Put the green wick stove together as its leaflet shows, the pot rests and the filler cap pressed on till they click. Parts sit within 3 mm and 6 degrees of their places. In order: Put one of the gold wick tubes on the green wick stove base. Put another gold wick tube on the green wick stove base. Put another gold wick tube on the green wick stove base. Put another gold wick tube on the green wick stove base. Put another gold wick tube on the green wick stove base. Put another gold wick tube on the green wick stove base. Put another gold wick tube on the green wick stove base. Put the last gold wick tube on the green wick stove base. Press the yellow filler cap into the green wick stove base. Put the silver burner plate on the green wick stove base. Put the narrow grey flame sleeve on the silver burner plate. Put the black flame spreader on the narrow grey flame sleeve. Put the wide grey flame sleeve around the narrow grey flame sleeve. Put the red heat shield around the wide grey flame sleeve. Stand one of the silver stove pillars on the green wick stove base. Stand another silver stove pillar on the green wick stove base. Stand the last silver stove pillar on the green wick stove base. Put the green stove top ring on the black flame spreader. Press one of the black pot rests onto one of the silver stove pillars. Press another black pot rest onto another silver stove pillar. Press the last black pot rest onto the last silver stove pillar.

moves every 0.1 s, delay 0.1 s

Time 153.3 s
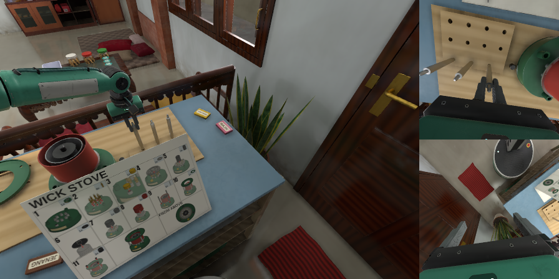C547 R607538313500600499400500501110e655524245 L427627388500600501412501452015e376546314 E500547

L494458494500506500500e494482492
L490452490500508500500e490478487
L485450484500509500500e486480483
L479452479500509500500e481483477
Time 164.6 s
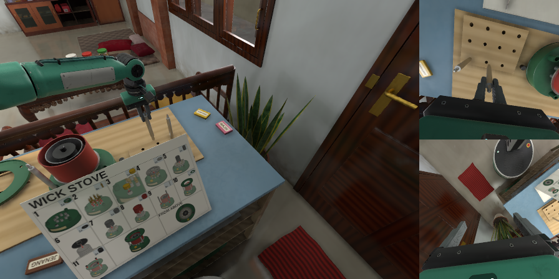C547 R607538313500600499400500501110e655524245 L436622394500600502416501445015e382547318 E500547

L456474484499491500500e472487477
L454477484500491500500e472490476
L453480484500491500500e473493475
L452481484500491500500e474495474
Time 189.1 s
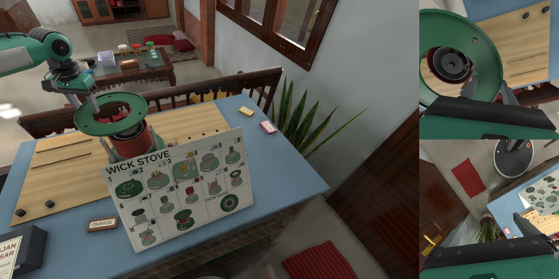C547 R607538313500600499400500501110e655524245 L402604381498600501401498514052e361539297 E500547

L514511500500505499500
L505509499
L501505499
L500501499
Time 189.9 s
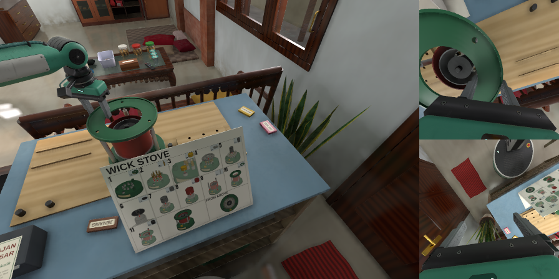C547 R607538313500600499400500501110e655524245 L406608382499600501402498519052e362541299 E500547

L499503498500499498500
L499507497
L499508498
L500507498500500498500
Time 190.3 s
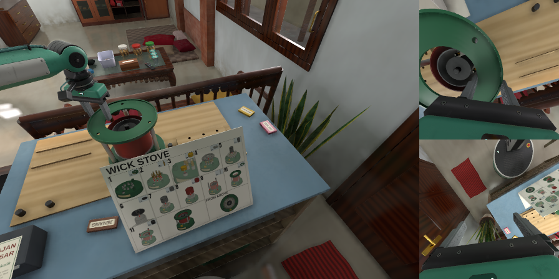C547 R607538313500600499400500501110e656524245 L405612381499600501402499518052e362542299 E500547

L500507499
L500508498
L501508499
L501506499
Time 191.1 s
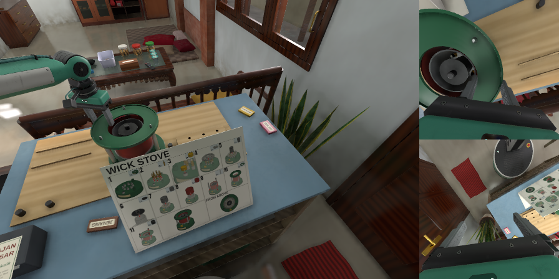C547 R607538313500600499400500501110e655524245 L405617381500600501402500518052e361545300 E500547

L500499499500500500511
hold
hold
hold
L500498498
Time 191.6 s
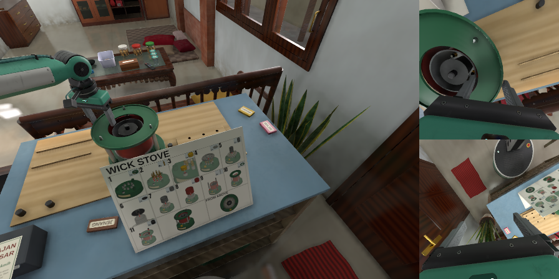C547 R607538313500600499400500501110e655524246 L405617381500600501402500518063e362545300 E500547

L500489498
L499480498
L495476493501498500500e497489494
L488478485500496500500
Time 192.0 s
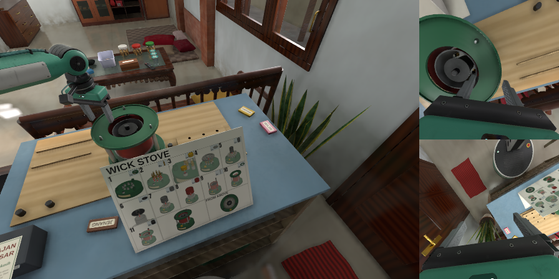C547 R607538313500600499400500501110e655524245 L405610380500600501401500517063e360542298 E500547

L478487474500494500500
L470498465500493500472
L466508460500492500500
L466515458500491500500
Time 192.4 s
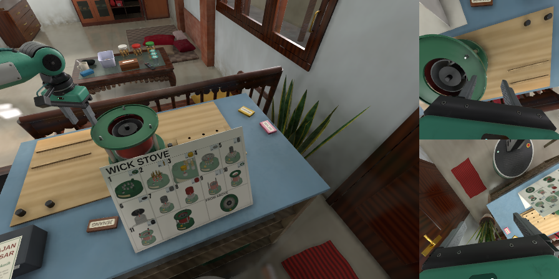C547 R607538313500600499400500501110e655524246 L393609367500600502400500507035e350544284 E500547

L467521459499491500500
L468525461499491500500e483513462
L469529463500491500500
L471531464500492500500
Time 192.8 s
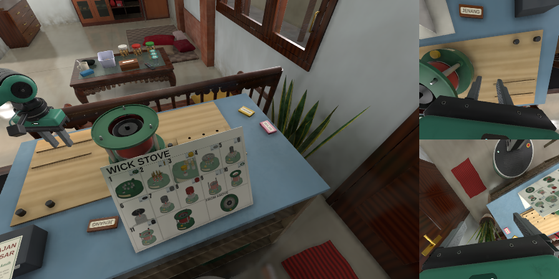C547 R607538313500600499400500501110e655524246 L379620351500600502400500493035e342550265 E500547

L472534465499492500500
L473537468500491500500
L475539470500491500500
L477540471500492500500
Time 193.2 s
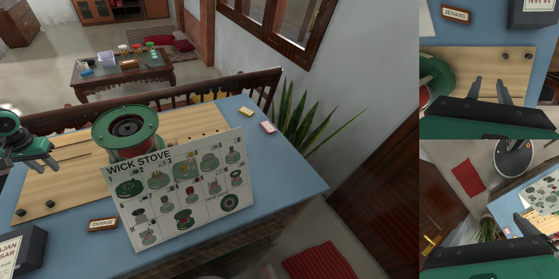C547 R607538313500600499400500501110e656524246 L367636338500600501402500480035e338557251 E500547

L480540474500492500500
L483539478500492501500
L487531484500494501500
L491522488500496500500
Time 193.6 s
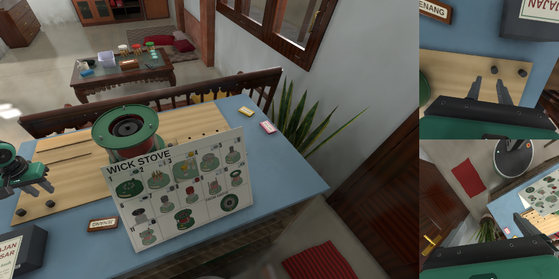C547 R607538314500600499400500501110e656524246 L359654328499600501405500469035e338560246 E500547

L495513493
L498507495500498500500
hold
hold
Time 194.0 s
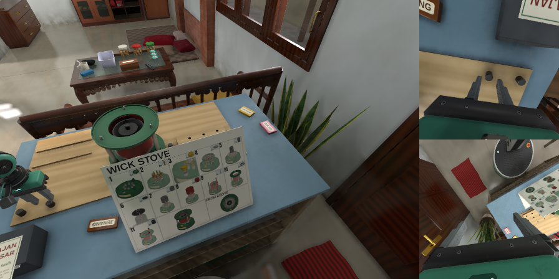C547 R607538314500600499400500501110e656524246 L358657327500600501406500467035e338560245 E500547

hold
L500504499
L500510499
L500515499
L500515499
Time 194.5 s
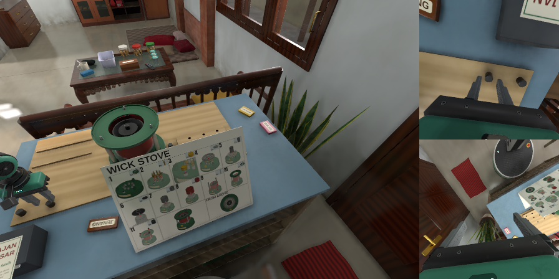C547 R607538314500600499400500501110e656524246 L358660327500600501406500467035e338560248 E500547

L501511499
L501506499
hold
hold
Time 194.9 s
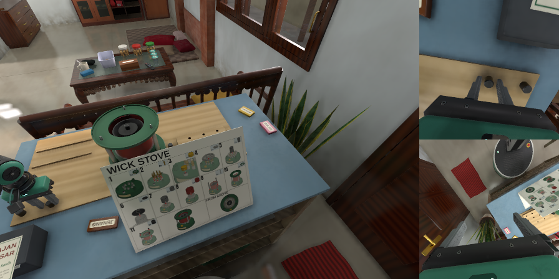C547 R607538313500600499400500501110e656524246 L358665327500600500406500467035e338560249 E500547

L500499500501501500465
hold
L500499499500500500500
hold
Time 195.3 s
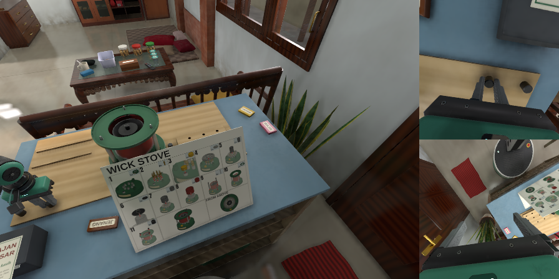C547 R607538313500600499400500501110e656524246 L358665327500600501405500468021e338560249 E500547

L501498499
L501491500
L501483501
L504473504
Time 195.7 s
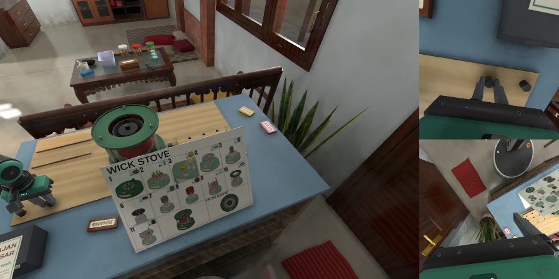C547 R607538313500600499400500501110e656524246 L358661327500600501405500468021e338560248 E500547

L508465508
L514459515
L518456521
L521457526
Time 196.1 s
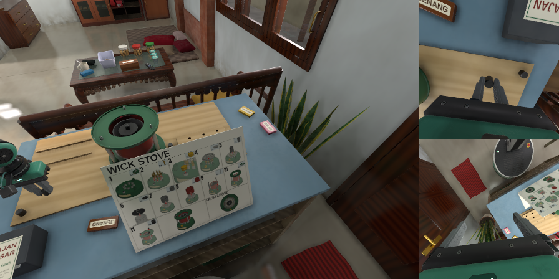C547 R607538314500600499400500501110e656524246 L363645333500600501405500467021e338559248 E500547

L524460528
L525463529
L526464529
L526465531e510485536
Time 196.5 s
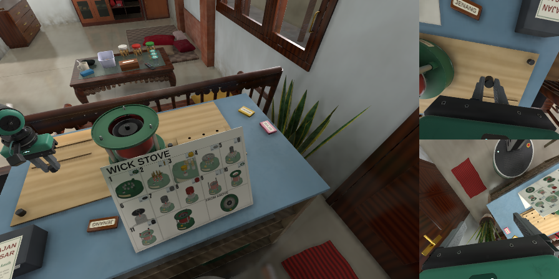C547 R607538313500600499400500501110e656524246 L374628346499600501405500468021e340556260 E500547

L527466532e512485539
L528467533e514487539
L529470533e516487539
L529471534e519486540
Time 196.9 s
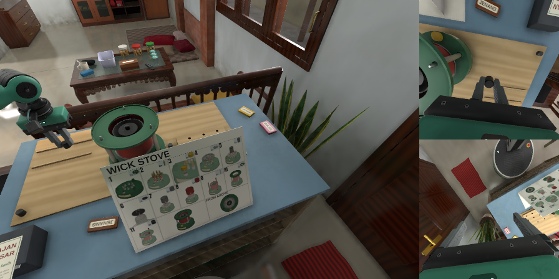C547 R607538313500600499400500501110e656524246 L386615360499600500405500468021e346550276 E500547

L529472535e521486539
L529474535e524485539
L530475536
L531476536
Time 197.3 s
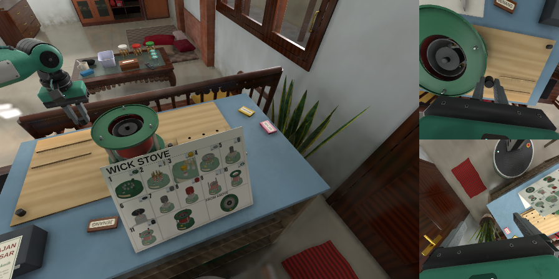C547 R607538313500600499400500501110e655524246 L399603375499600501405500468021e356543292 E500547

L531479537
L532483538
L531488537
L527497532
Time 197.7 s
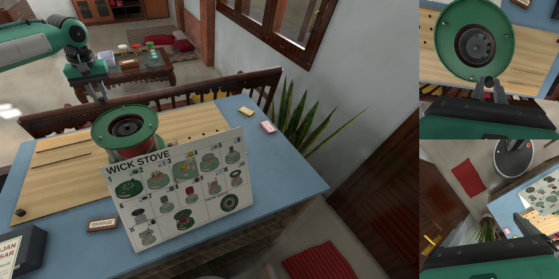C547 R607538313500600499400500501110e655524246 L413596392499600500405500468021e371540308 E500547

L521507525e528502524
L512514514e517504514
L505516505
L500513500
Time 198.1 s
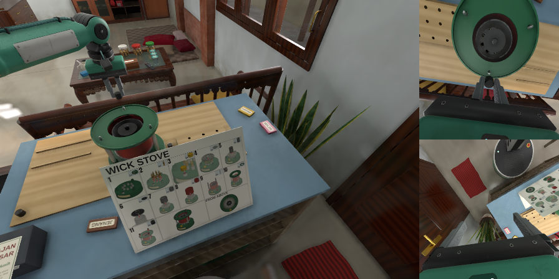C547 R607538313500600499400500501110e655524245 L419602399499600501405499468021e378542315 E500547

L499507499
L499502499
hold
hold
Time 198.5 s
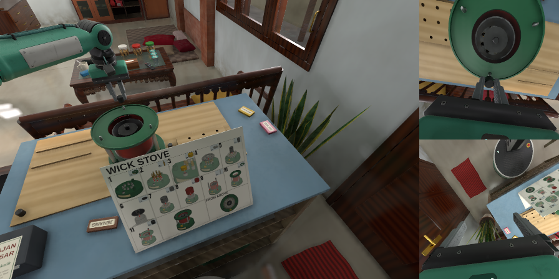C547 R607538313500600499400500501110e655524245 L419603399499600501405500468021e378543315 E500547

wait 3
L499499499
L498499499
hold
L499499498
hold
hold
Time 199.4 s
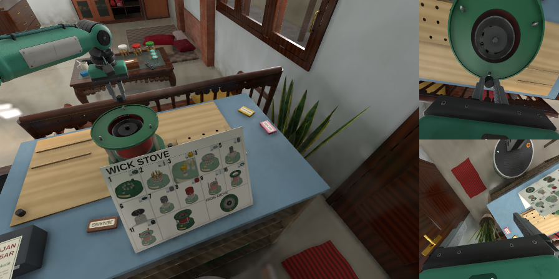C547 R607538313500600499400500501110e655524245 L419603399499600501405500468021e378543315 E500547

L499506498
L499512498
L499514498
L499511499
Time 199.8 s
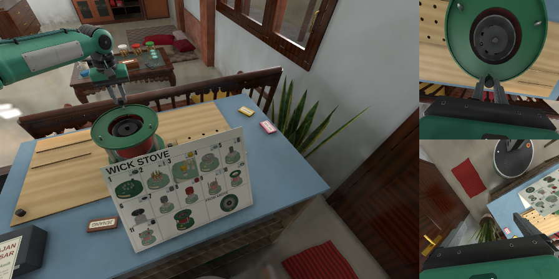C547 R607538313500600499400500501110e655524245 L419608399499600501405500468021e378545315 E500547

L499509499
L500509498
L500510498
L500511499
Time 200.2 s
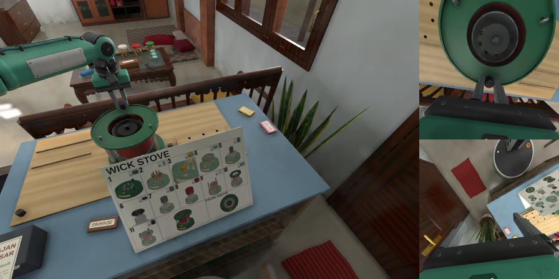C547 R607538313500600499400500501110e655524245 L419612399499600501405500468021e377547315 E500547

L499509499
L499511498e502502501
hold
hold
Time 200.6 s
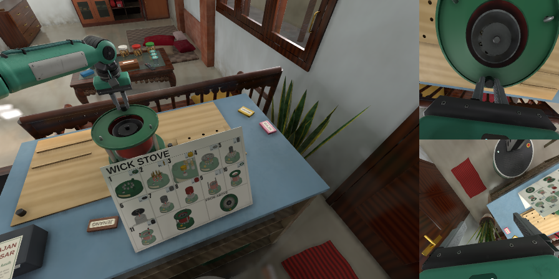C547 R607538313500600499400500501110e655524246 L419613400499600502405500468021e377547316 E500547

hold
hold
L498503499
L498496499
L499495499
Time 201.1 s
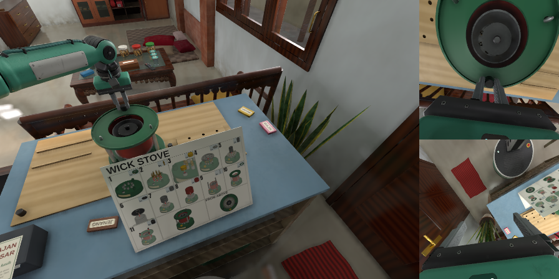C547 R607538313500600499400500501110e655524246 L419613399500600501405500468021e378547315 E500547

L499495498
hold
hold
hold
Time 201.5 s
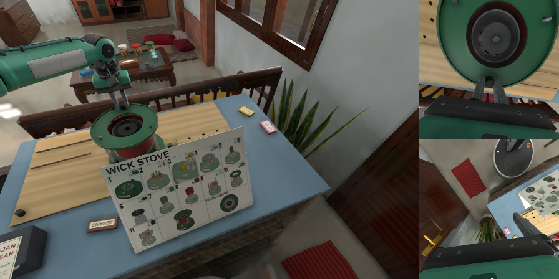C547 R607538313500600499400500501110e655524245 L419612399500600501405500468021e377547315 E500547

hold
L499500499
L499502498500500500510
L500501498500500500509
